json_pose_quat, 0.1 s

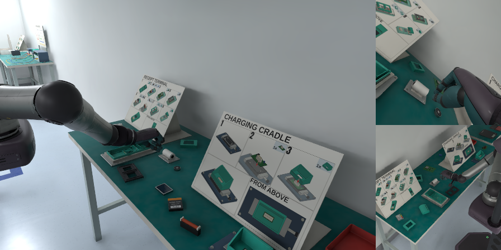R 587 -42 79, 54 -4 -84, 84 14 53, 0, tips 15 41 125, 16 54 126, 6 44 74, -10 40 66, -21 39 60. Base. Camera 173 -967 583, 48 80 -37, 86 -51 0
{"arm": {"position": [0.587, -0.042, 0.079], "rotation": [0.226, 0.634, 0.720, 0.170], "gripper": 0.000, "thumb": [0.015, 0.041, 0.125], "index": [0.016, 0.054, 0.126], "middle": [0.006, 0.044, 0.074], "ring": [-0.010, 0.040, 0.066], "little": [-0.021, 0.039, 0.060]}, "base": [0.000, 0.000, 0.000]}

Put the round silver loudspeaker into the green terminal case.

{"arm": {"position": [0.598, -0.061, 0.094], "rotation": [0.190, 0.660, 0.711, 0.151], "gripper": 0.021, "thumb": [0.015, 0.021, 0.124], "index": [0.014, 0.073, 0.125]}}
